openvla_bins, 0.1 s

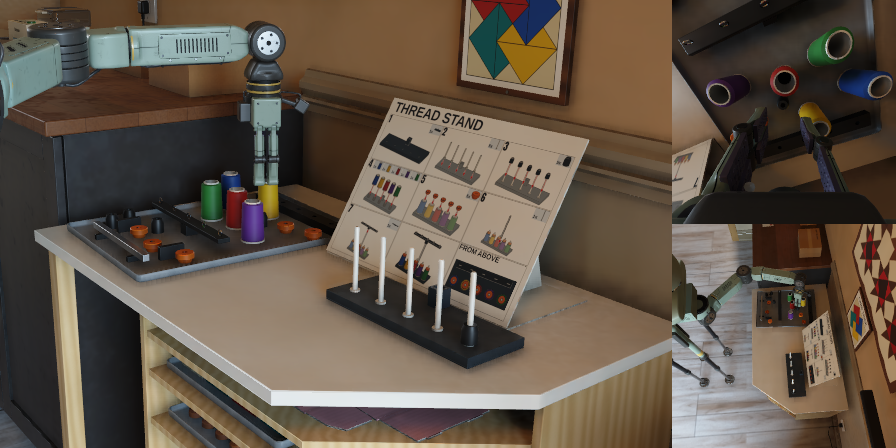R -138 -98 1732, -2 95 30, -25 -30 92, 42. Base. Camera 538, 2 -95 -30

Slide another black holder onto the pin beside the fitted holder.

127 132 129 128 114 124 90 128 128 128
